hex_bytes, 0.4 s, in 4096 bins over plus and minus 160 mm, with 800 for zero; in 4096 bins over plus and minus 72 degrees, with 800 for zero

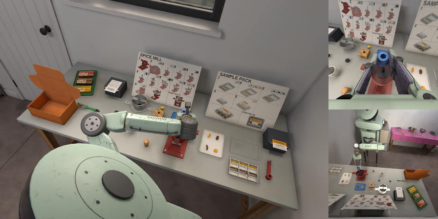R 156 767 668, 6 57 82, 100 0 -7, 25. Base. Camera 1004, 5 74 67, 100 -7 0

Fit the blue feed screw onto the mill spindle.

7967FF853800800800DFD800800800
